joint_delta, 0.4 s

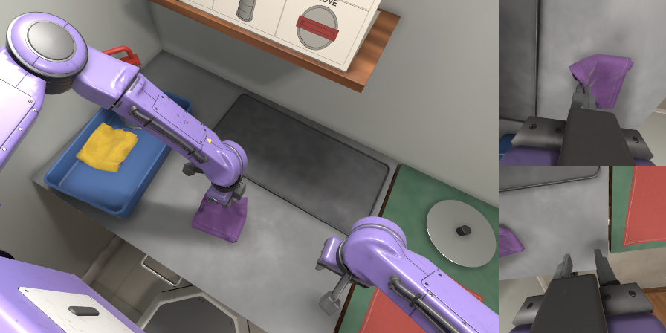R joints 107 55 54 124 -72 -79 83, 398 -200 162, 0 0 -100, 10 -99 0, 44. L joints 97 23 47 101 -75 -58 9, 434 98 54, -1 0 -100, -99 -13 1, 3. Torso joints 832. Base. Camera 219 -79 798, 40 22 -89, 55 -84 4

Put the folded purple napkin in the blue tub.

R502501500501502499500500 L506503503509503494505498 T499 B500500500
